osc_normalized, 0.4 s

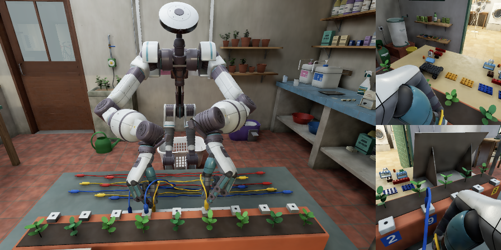R 931 -113 92, 30 37 -88, 70 -71 -6, 0, tips 20 50 154, 24 70 155, 9 55 88. L 997 77 167, 32 -41 -86, -71 -70 7, 0, tips 19 -47 154, 24 -68 156, 9 -54 89. Base. Camera 1457 -15 602, -92 5 -39, 5 100 0

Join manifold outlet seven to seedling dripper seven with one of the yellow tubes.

[0.000, -0.007, -0.050, 0.000, 0.000, 0.000, 1.00, 0.000, 0.000, 0.000, 0.000, 0.000, 0.000, 0.000, 0.000, 0.000, 0.005, 0.007, -0.058, 0.000, 0.000, 0.000, 1.00, 0.000, 0.000, 0.000, 0.000, 0.000, 0.000, 0.000, 0.000, 0.007, 0.000, 0.000, 0.000]
